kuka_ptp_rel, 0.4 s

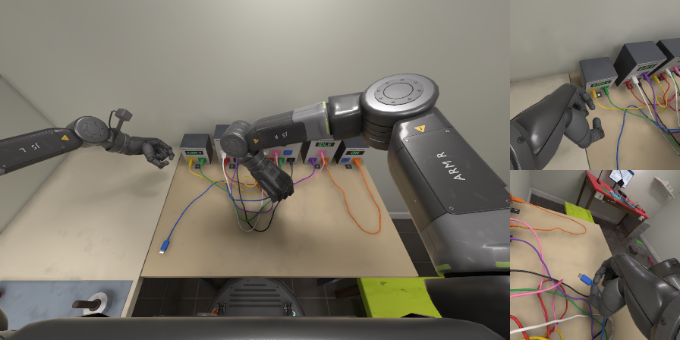R joints 97 5 -114 88 -72 105 27, 379 -70 899, 6 -10 -99, -58 -82 5, 0, tips 17 37 106, 19 52 108, 7 43 71, -10 40 63, -21 40 57. L joints 95 67 -111 91 -61 43 -155, 482 287 913, -29 -61 -74, -94 3 34, 8, tips 18 -30 107, 18 -64 108, 7 -43 74, -10 -40 66, -21 -39 59. Torso joints 301. Base. Head 0 50. Camera 86 3 1385, 61 0 -79, 0 -100 0

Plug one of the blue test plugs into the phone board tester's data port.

R: PTP_REL {A1 1.29, A2 3.12, A3 -3.41, A4 1.79, A5 -10.96, A6 -1.35, A7 -17.87}
R: SET_thumb({thumb_x 0.9, thumb_y 2.9, thumb_z -1.5})
R: SET_index({index_x 0.6, index_y -1.7, index_z -0.9})
R: SET_middle({middle_x 0.0, middle_y 0.0, middle_z -3.1})
R: SET_ring({ring_x 0.1, ring_y 1.2, ring_z -3.1})
R: SET_little({little_x -0.3, little_y 0.6, little_z -1.7})
L: PTP_REL {A1 -0.01, A2 0.01, A3 0.03, A4 -0.04, A5 0.06, A6 0.03, A7 -0.07}
